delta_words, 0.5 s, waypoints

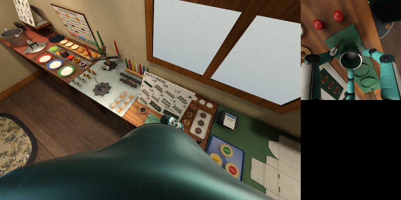R 168 783 189, 0 100 -1, -100 0 -1, 69, tips 0 -43 152, 37 21 153, -38 22 153. Base. Camera 838, 0 86 51, 100 0 0

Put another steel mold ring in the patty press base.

R right 23 up 56 away 12 tipaway 1 cw 4 open 1t500500500i500500500m499500500 B500500500
